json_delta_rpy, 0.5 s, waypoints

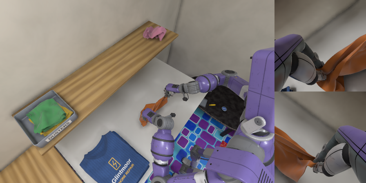R 501 -114 938, 14 7 -99, 98 10 14, 0, tips 15 39 125, 21 50 126, 4 50 126, -13 47 122. L 502 104 937, 14 -7 -99, -98 12 -14, 0, tips 14 -41 125, 22 -51 126, 4 -50 125, -12 -47 122. Base. Camera 305 451 1826, 36 -42 -83, -76 -65 0

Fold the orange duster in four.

{"right": {"position": {"x": -45.4, "y": 0.5, "z": -39.2}, "rotation": {"roll": 0.1, "pitch": 1.9, "yaw": 2.3}, "thumb": {"thumb_x": 6.4, "thumb_y": 45.3, "thumb_z": -27.4}, "index": {"index_x": -3.5, "index_y": -28.0, "index_z": -16.0}, "middle": {"middle_x": 1.7, "middle_y": -14.8, "middle_z": -8.5}}, "left": {"position": {"x": -45.2, "y": 0.3, "z": -38.3}, "rotation": {"roll": 0.6, "pitch": 1.7, "yaw": -2.2}, "thumb": {"thumb_x": 7.3, "thumb_y": -42.9, "thumb_z": -26.5}, "index": {"index_x": -4.2, "index_y": 28.3, "index_z": -15.1}, "middle": {"middle_x": 0.5, "middle_y": 13.1, "middle_z": -7.5}, "ring": {"ring_x": 0.0, "ring_y": 0.1, "ring_z": 0.0}}, "base": {"forward": 0.1, "left": -0.1, "turn_left": 0.0}}
